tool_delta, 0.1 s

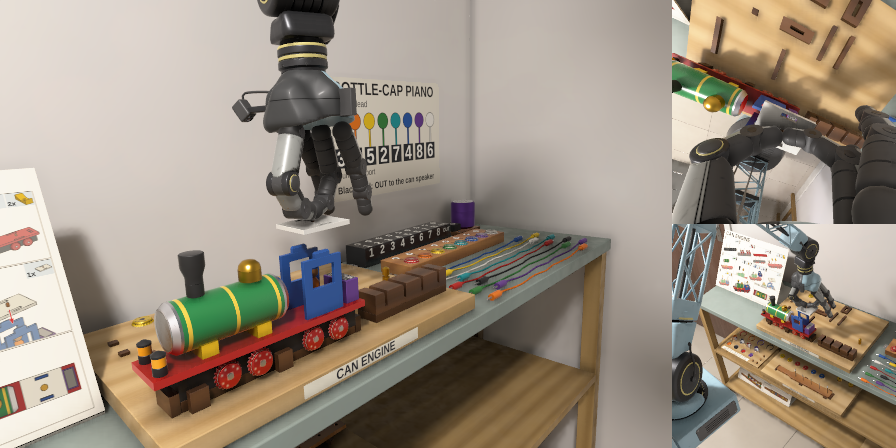R -35 95 567, 0 100 0, 44 0 90, 0, tips 0 -14 158, 30 100 174, 0 7 160, -30 101 173. Camera 280, -1 19 98, 100 6 0

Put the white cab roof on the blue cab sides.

R490475505501499497501t500502498i500500500m500495497r500500500
